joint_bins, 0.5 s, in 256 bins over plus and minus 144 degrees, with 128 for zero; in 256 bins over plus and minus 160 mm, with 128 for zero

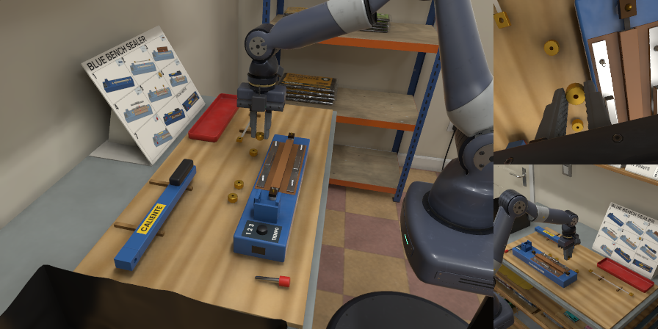R joints 7 37 77 0 67 -100, 546 -56 969, -1 1 -100, -100 -5 1, 22. Torso joints 488. Base. Camera 380 759 1408, 20 -82 -54, -97 -25 2

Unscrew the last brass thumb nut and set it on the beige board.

127 133 126 128 125 180 27 128 128 128 128
